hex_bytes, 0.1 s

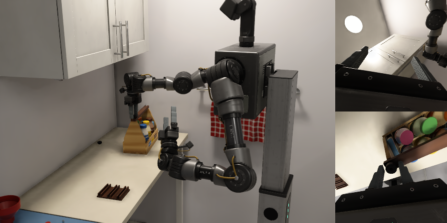R -197 593 1981, 0 100 0, 44 0 90, 36. L 3 446 1490, 2 -77 64, -27 62 74, 110. Base. Camera 824, 0 28 96, 100 1 0

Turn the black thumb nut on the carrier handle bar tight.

8057FE8017FF801568AB5800800800800800800000800800800
